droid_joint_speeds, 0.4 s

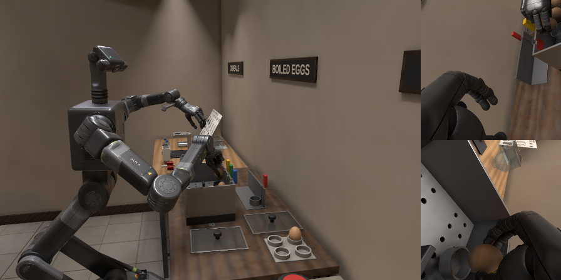R joints 54 30 -54 107 58 -62 -34, 496 -14 896, 45 6 -89, 6 99 9, 34, tips 15 22 124, 24 72 126, 6 70 125, -10 42 56, -22 42 51. L joints 108 86 -92 125 87 -47 -13, 445 298 1051, 41 7 -91, -61 77 -21, 40, tips 15 -20 124, 24 -74 125, 7 -74 125, -10 -40 66, -21 -39 59. Torso joints 270. Base. Camera 289 -1274 1368, 13 96 -24, 99 -14 -2

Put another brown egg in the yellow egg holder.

[0.00, 0.01, 0.00, 0.00, 0.01, 0.01, -0.01, 0.80, 0.000, 0.000, 0.000, 0.000, 0.000, 0.000, 0.000, 0.000, 0.000, 0.000, 0.000, 0.000, 0.000, 0.000, 0.000, 0.00, -0.02, 0.00, 0.00, -0.01, 0.00, 0.02, 0.58, 0.000, 0.000, 0.000, 0.000, 0.000, 0.000, 0.000, 0.000, 0.000, 0.000, 0.000, 0.000, 0.000, 0.000, 0.000, 0.000, 0.000, 0.000, 0.000]
